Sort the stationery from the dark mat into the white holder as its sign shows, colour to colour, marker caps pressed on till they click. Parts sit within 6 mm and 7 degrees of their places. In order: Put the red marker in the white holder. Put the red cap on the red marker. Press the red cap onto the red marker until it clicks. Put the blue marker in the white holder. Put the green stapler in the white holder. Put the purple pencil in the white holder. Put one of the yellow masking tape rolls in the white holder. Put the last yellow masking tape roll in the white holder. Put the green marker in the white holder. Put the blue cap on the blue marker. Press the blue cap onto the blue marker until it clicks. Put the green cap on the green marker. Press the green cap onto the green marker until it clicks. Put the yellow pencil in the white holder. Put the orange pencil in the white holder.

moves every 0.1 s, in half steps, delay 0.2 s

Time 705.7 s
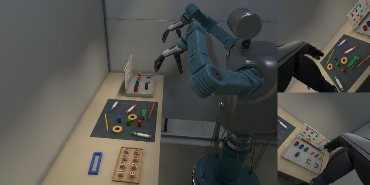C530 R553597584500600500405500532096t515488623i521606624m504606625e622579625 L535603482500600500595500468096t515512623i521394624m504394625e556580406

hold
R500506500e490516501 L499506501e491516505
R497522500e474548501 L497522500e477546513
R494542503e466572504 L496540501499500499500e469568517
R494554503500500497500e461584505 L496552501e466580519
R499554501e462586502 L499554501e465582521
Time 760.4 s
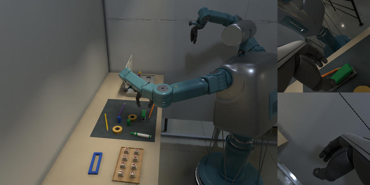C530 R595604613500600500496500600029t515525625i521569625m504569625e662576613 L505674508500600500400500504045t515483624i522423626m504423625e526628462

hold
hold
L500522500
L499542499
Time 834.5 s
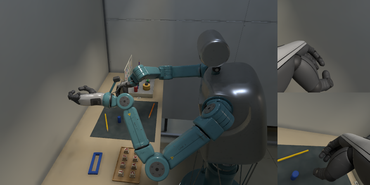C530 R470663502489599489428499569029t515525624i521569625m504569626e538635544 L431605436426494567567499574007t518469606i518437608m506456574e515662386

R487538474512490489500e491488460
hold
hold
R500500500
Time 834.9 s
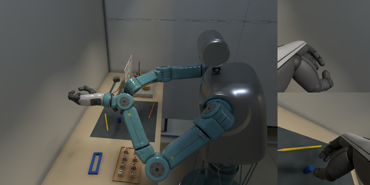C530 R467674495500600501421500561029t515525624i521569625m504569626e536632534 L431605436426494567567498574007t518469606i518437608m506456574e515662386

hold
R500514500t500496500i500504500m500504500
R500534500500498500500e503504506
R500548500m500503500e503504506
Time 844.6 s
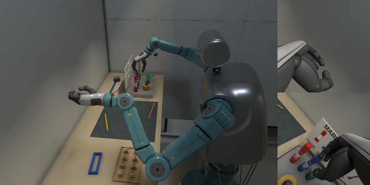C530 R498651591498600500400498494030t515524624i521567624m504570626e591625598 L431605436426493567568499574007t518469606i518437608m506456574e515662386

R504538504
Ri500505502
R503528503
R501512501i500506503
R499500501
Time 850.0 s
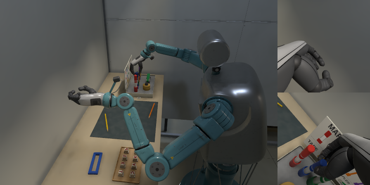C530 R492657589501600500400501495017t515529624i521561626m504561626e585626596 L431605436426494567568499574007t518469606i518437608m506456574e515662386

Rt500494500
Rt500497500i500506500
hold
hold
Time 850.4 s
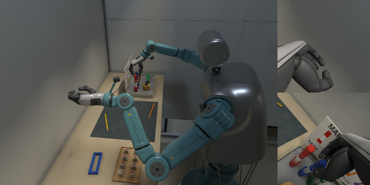C530 R492657589501600500400501495031t515523624i521570626m504570626e585626596 L431605436426494567568499574007t518469606i518437608m506456574e515662386

hold
R500498500
hold
R500494500
R500486500
R499474499
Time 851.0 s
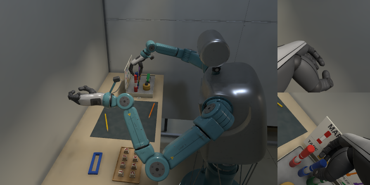C530 R492656589501600500400501495031t515524624i521570626m504570626e585626596 L431605436426494567568499574007t518469606i518437608m506456574e515662386

R499458496
R497452473
R493452439
R490464412e475480490
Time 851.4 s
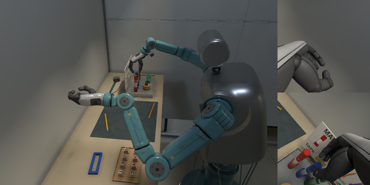C530 R492649587501600500400501495031t515524624i521570626m504570626e583623596 L431605436426494567568499574007t518469606i518437608m506456574e515662386

R490478399
R490492396500496500500
R489500395500488500500
R489506395500482500500
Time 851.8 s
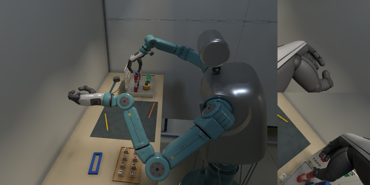C530 R490643566501600501400501494031t515524624i521570626m504570626e577621593 L431605436426494567568499574007t518469606i518437608m506456574e515662386

R489514395500478500500
R490520396499476499500e459504475
R488524397497474500500e456504472
R488526397499474501500
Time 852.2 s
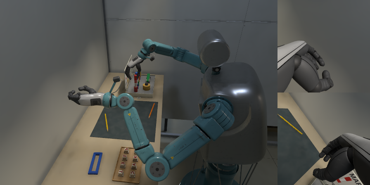C530 R488646544501600501402501479031t515524624i521570626m504570626e568621588 L431605436426494567567498574007t518469606i518437608m506456574e515662386

R490532399500474500500
R491536400500474500500
R491540403500474500500
R489542405499476501500
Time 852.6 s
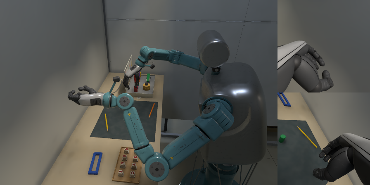C530 R486652523501600501408501461031t515524624i521570626m504570626e558624580 L431605436426494567567499574007t518469606i518437608m506456574e515662386

R491546406497476500500e461520454
R489550407499474499500e461520451
R490556412500474500500e464526449
R492560419500476500500
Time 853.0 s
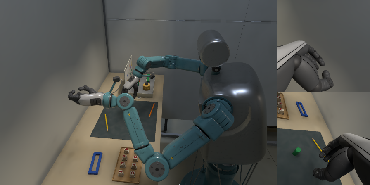C530 R484662503501600500417501444031t515524624i521570626m504570626e550629570 L431605436426494567567499574007t518469606i518437608m506456574e515662386

R495560432499478501500
R495548453499484501500
R498524480
hold
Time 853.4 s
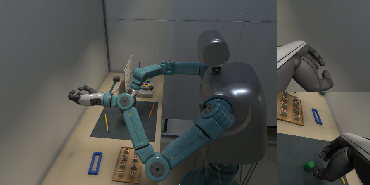C530 R483674488501600500427501432031t515524624i521570626m504570626e545635561 L431605436426494567567498574007t518469606i518437608m506456574e515662386

hold
hold
R497520500t500498500i500502500m500501500
R494540500m500502500
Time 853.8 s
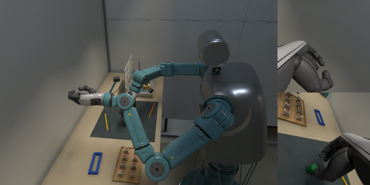C530 R483675488500600500427500432031t515524624i521570626m504570626e545636561 L431605436426494567568498574007t518469606i518437608m506456574e515662386

R496546501t500498500
R499540501501500501500i500501499
R499532501
R500526500
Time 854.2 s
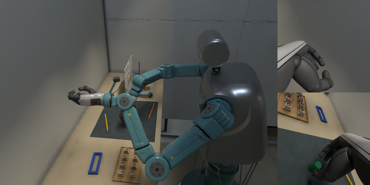C530 R482683488500600500427501432035t515522624i521572626m504572626e545640560 L431605436426494567568498574007t518469606i518437608m506456574e515662386

R500514500
hold
R500500500
hold
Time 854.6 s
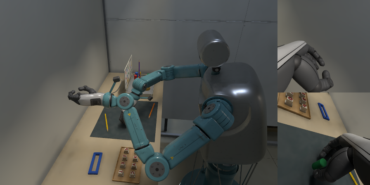C530 R482686488500600501427500432035t515522624i521572625m504572626e546642560 L431605436426494567568499574007t518469606i518437608m506456574e515662386

hold
Rt500505500i500496500m500494499
hold
Rt500505500i500496500m500494500
Rt500505500i500496500m500495500
Rt500504500i500496500m500495500
Rt500504500i500496500m500495500
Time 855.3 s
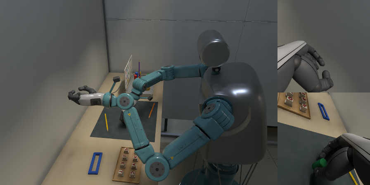C530 R482686488500600501427500432024t515528624i521567625m504565625e546642560 L431605436426494567568499574007t518469606i518437608m506456574e515662386

Rt500504500i500496500m500495500
Rt500504500i500496500m500495500
Rt500499500i500496500m500500499
Ri500496500m500501499
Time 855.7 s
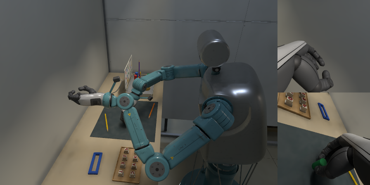C530 R482686488500600501427500432015t515531625i521563625m504560626e546642560 L431605436426494567568499574007t518469606i518437608m506456574e515662386

Rt500505499i500499500m500498499
Rt501510497i499498499m500496499
Rt501510498i499499499
Rt500507498
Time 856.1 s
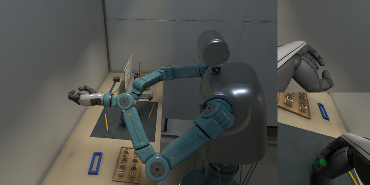C530 R482686488500600501427500432014t515532624i521561625m504560625e546642560 L431605436426494567568499574007t518469606i518437608m506456574e515662386

Ri500497499
Rt500507498i500495499m501496499
hold
Ri500496499
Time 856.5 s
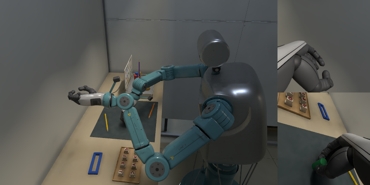C530 R482686488500600501427500432013t515533624i521562625m504560625e546642560 L431605436426494567568499574007t518469606i518437608m506456574e515662386

hold
R500498500
R500486500
R501470501
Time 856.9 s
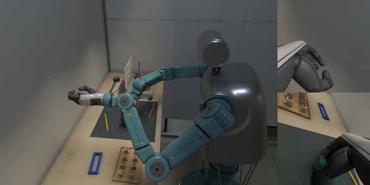C530 R482686488500600501427500432013t515533624i521561625m504560626e546642560 L431605436426494567568499574007t518469606i518437608m506456574e515662386

R508454515e503472519
R519442534e514466536
R532432560499500499500e531466558
R544428582e546468572
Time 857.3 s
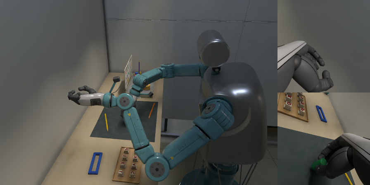C530 R484677491500600501427500432013t515533624i521561625m504560626e547637563 L431605436426494567568499574007t518469606i518437608m506456574e515662386

R546430599499504499500t501508498m500495498e558470580
R544438606499510499500t501509498i500495498e565472576
R538442611499522499500t501510497m500494498e571472570
R534446615499534499500e576472563
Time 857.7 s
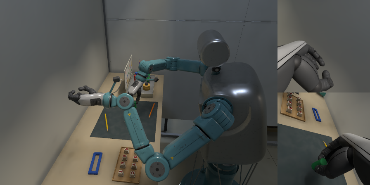C530 R493663510500600499425500434013t515532624i521561625m504560625e558631579 L431605436426494567568498574007t518469606i518437608m506456574e515662386

R529450619497540497500m500495498e576474555
R525456620497542497500e574476546
R519460623499540499500t500509498i499496499
R513462625500540500500t500507498i499497499m500496498
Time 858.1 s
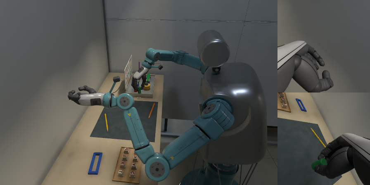C530 R499652535500600497410499457012t516533624i522561625m504559625e574625591 L431605436426494567568499574007t518469606i518437608m506456574e515662386

R507466628500540500500
R503470626499540499500
R496478627499542499500
R489482628500542500500
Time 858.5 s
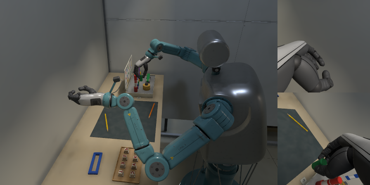C530 R501645562500600496401499485013t515532624i521561625m503559625e586623597 L431605436426494567568499574007t518469606i518437608m506456574e515662386

R482490629500540500500e507488502
R477496623500540500500t500509498i500496499e496488498
R473510608503536500500t500510498i500495499m501495498e489496497
R474520585503530500500t500510497
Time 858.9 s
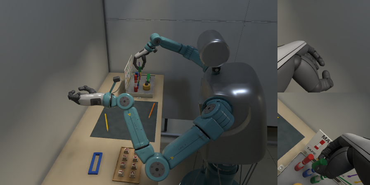C530 R497642589499600495401500515013t515532624i521561625m503559625e588621597 L431605436426494567568499574007t518469606i518437608m506456574e515662386

R482518549503518500500
hold
R500500500t500508498i499496499
Rt500507498i500497499m500496498
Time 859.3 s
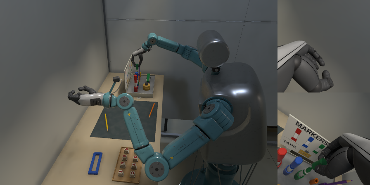C530 R493645601498600496404500529012t515533624i521561625m504559625e586621597 L431605436426494567568498574007t518469606i518437608m506456574e515662386

hold
R500504497503500500500i500497499
R499510496507500499500
R499516496509500498500
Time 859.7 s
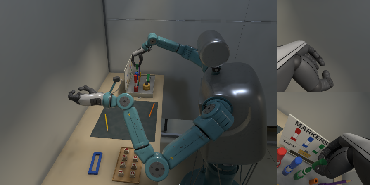C530 R493645601498600497404499529013t515532624i522561625m504559625e586621597 L431605436426494567568499574007t518469606i518437608m506456574e515662386

R499516496506500497500
R500516497
R500514500
R500514500
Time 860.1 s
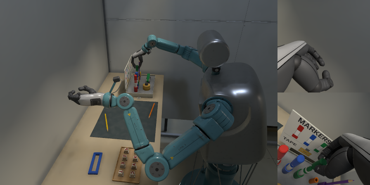C530 R493649600500600502404499529013t515532624i521561625m504559625e586622597 L431605436426494567568498574007t518469606i518437608m506456574e515662386

R500512500
R500516500
R500522500
R500526500
